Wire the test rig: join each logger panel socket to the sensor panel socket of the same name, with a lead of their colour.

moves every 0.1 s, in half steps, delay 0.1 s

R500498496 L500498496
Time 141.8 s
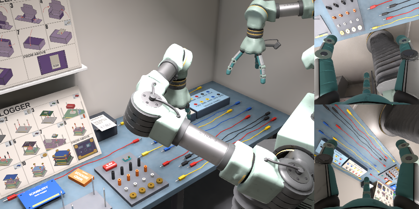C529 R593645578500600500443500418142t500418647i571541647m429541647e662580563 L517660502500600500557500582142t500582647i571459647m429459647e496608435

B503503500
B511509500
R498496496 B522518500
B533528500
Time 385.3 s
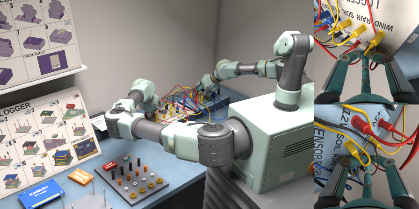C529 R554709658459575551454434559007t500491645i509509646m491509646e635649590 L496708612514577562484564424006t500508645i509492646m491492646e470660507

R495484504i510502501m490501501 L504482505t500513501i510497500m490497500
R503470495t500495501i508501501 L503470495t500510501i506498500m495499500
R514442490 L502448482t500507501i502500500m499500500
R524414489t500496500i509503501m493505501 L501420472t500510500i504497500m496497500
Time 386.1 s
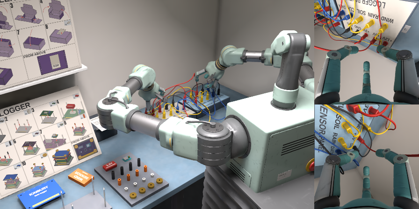C529 R561691658460576550453436560054t500467647i533517647m470517647e642638590 L496690605513578561484562423053t500538646i529483646m471483646e466649503

R621430469 L505432374
R622444467 L505444374t500499500
R610460472 L505460386
R592472477 L504474403
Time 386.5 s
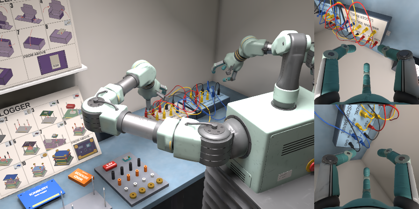C529 R582679653459576550453435560059t500463647i533519647m467519647e663632586 L497679584513578561484562424059t500538646i532481646m467481646e457641488

R564484484 L502484433
R540490489 L501492456
R519494493
L499496490
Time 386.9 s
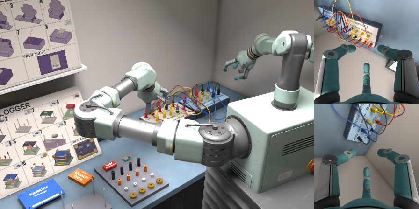C529 R593676650459577550453436560059t500463647i533519647m467519647e676631582 L497676572514578561484562423059t500538646i532481646m467481646e453639476

hold
hold
hold
L501498498
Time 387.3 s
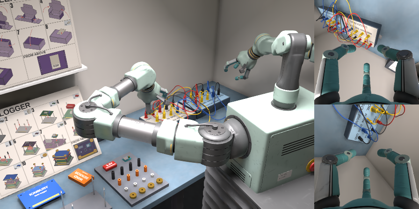C529 R593676650460577550453436560059t500463647i533519647m467519647e676631581 L497676572514578560484562423059t500538646i532481646m467481646e453638476

hold
hold
hold
hold
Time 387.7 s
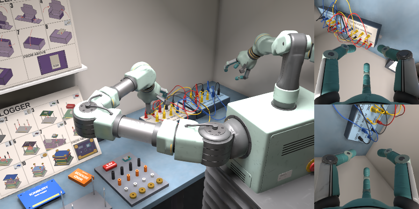C529 R593676650460577550453436560059t500463647i533519647m467519647e676631581 L497676572514578560484562423059t500538646i532481646m467481646e453638476

hold
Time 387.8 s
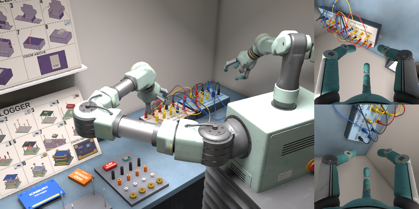C529 R593676650460577550453436560059t500463647i533519647m467519647e676631581 L497676572514578560484562423059t500538646i532481646m467481646e453638476

hold
hold
R501498498
done
